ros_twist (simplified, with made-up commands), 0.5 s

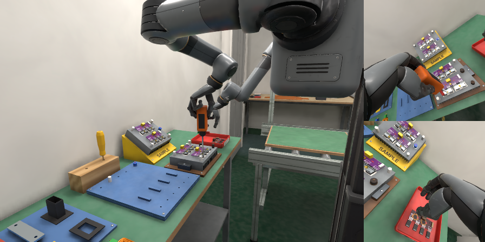R 499 -375 110, -1 1 -100, 100 9 -1, 30, tips 17 24 124, 26 70 124, 6 70 125, -13 40 67. L 428 -120 226, -1 -2 -100, -99 -15 2, 34, tips 23 -21 123, 26 -73 125, 6 -70 124, -14 -43 57. Base. Camera 38 665 414, 51 -82 -24, -85 -52 -2

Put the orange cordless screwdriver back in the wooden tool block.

right_twist: {linear: {x: 0.000, y: 0.000, z: 0.000}, angular: {x: 0.00, y: 0.00, z: 0.00}}
right_gripper: {position: 0.030}
right_thumb: {thumb_x: 0.000, thumb_y: 0.000, thumb_z: 0.000}
right_index: {index_x: 0.000, index_y: 0.000, index_z: 0.000}
right_middle: {middle_x: 0.000, middle_y: 0.000, middle_z: 0.000}
right_ring: {ring_x: 0.000, ring_y: 0.000, ring_z: 0.000}
left_twist: {linear: {x: -0.002, y: -0.001, z: 0.029}, angular: {x: 0.00, y: -0.02, z: 0.47}}
left_gripper: {position: 0.020}
left_thumb: {thumb_x: 0.001, thumb_y: 0.000, thumb_z: 0.000}
left_index: {index_x: 0.002, index_y: -0.002, index_z: 0.002}
left_middle: {middle_x: 0.000, middle_y: 0.000, middle_z: 0.000}
left_ring: {ring_x: 0.000, ring_y: 0.000, ring_z: 0.000}
cmd_vel: {linear: {x: 0.000, y: 0.000}, angular: {z: 0.000}}
